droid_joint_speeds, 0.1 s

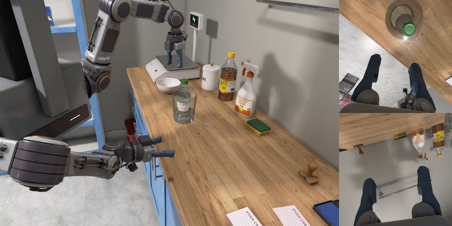R joints 98 -4 49 105 -27 47 -80, 355 180 129, 52 83 -21, -85 53 0, 72. L joints 162 7 -75 97 -44 -67 -141, 222 511 304, 0 -2 -100, 95 -30 1, 49. Torso joints 621. Base. Camera 664 -367 618, -41 77 -50, 88 47 0

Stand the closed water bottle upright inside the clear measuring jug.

done
